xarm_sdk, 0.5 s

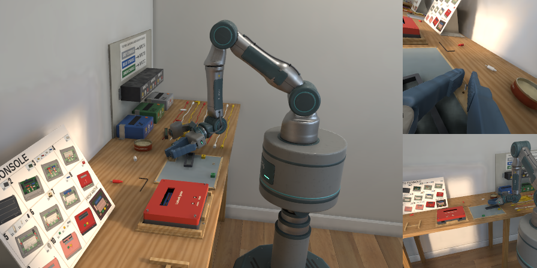R 573 -29 25, 86 40 -32, 42 -91 -2, 13. Base. Camera 791 1436 660, -22 -91 -35, -98 22 4
arm.set_servo_cartesian([572.5, -28.8, 24.9, -176.4, -71.4, 21.3])
arm.set_gripper_position(123)
base.move(0.0, 0.0, 0.0)

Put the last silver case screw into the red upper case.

arm.set_servo_cartesian([577.0, -26.1, 22.1, -171.2, -62.9, 18.4])
base.move(0.0, -0.1, 0.0)
